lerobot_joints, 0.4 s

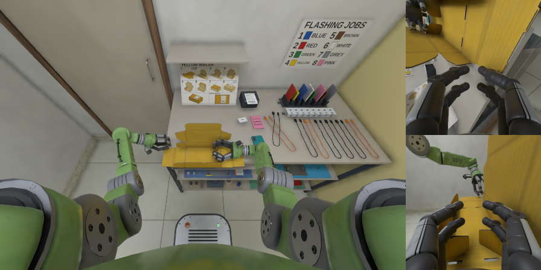R joints 17 9 37 12 122 -124 9, 483 -67 85, 5 100 -8, 100 -5 1, 34, tips 19 -25 146, 18 25 147, -18 25 147, -18 -25 147. L joints 26 16 18 49 88 -116 -62, 549 218 41, 19 -75 -64, -19 61 -77, 15, tips 19 16 146, 18 -15 146, -18 -15 146, -18 15 146. Torso joints 810. Base. Head 0 56. Camera 100 2 805, 56 0 -83, 0 -100 0
{"right_j1.pos": 17.2, "right_j2.pos": 8.6, "right_j3.pos": 36.8, "right_j4.pos": 12.3, "right_j5.pos": 121.8, "right_j6.pos": -123.6, "right_j7.pos": 8.9, "right_grip.pos": 27, "right_thumb_x.pos": 18.7, "right_thumb_y.pos": -25.2, "right_thumb_z.pos": 146.5, "right_index_x.pos": 18.4, "right_index_y.pos": 24.9, "right_index_z.pos": 146.6, "right_middle_x.pos": -18.4, "right_middle_y.pos": 25.0, "right_middle_z.pos": 146.6, "right_ring_x.pos": -18.4, "right_ring_y.pos": -25.0, "right_ring_z.pos": 146.9, "left_j1.pos": 26.1, "left_j2.pos": 16.1, "left_j3.pos": 17.8, "left_j4.pos": 49.1, "left_j5.pos": 87.6, "left_j6.pos": -115.7, "left_j7.pos": -62.4, "left_grip.pos": 12, "left_thumb_x.pos": 18.6, "left_thumb_y.pos": 15.6, "left_thumb_z.pos": 146.4, "left_index_x.pos": 18.4, "left_index_y.pos": -15.1, "left_index_z.pos": 146.4, "left_middle_x.pos": -18.4, "left_middle_y.pos": -14.7, "left_middle_z.pos": 146.2, "left_ring_x.pos": -18.4, "left_ring_y.pos": 15.2, "left_ring_z.pos": 146.2, "t1.pos": 809.6, "forward.pos": 0.0, "left.pos": 0.0, "turn_left.pos": 0.0, "pan.pos": 0.0, "tilt.pos": 56.0}

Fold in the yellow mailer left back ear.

{"right_j1.pos": 17.1, "right_j2.pos": 11.1, "right_j3.pos": 33.2, "right_j4.pos": 11.0, "right_j5.pos": 122.5, "right_j6.pos": -124.1, "right_j7.pos": 7.7, "right_grip.pos": 27, "right_thumb_x.pos": 18.7, "right_thumb_y.pos": -25.4, "right_thumb_z.pos": 146.5, "right_index_x.pos": 18.4, "right_index_y.pos": 24.6, "right_index_z.pos": 146.1, "right_middle_x.pos": -18.4, "right_middle_y.pos": 29.7, "right_middle_z.pos": 147.1, "right_ring_x.pos": -18.4, "right_ring_y.pos": -26.0, "right_ring_z.pos": 146.5, "left_j1.pos": 24.3, "left_j2.pos": 19.3, "left_j3.pos": 14.7, "left_j4.pos": 47.3, "left_j5.pos": 83.3, "left_j6.pos": -106.1, "left_j7.pos": -65.9, "left_grip.pos": 11, "left_thumb_x.pos": 18.6, "left_thumb_y.pos": 14.8, "left_thumb_z.pos": 146.7, "left_index_x.pos": 18.4, "left_index_y.pos": -15.0, "left_index_z.pos": 146.2, "left_middle_x.pos": -18.4, "left_middle_y.pos": -14.6, "left_middle_z.pos": 146.1, "left_ring_x.pos": -18.4, "left_ring_y.pos": 14.8, "left_ring_z.pos": 146.0, "t1.pos": 808.7, "forward.pos": 0.0, "left.pos": 0.1, "turn_left.pos": 0.0, "pan.pos": 0.0, "tilt.pos": 56.0}
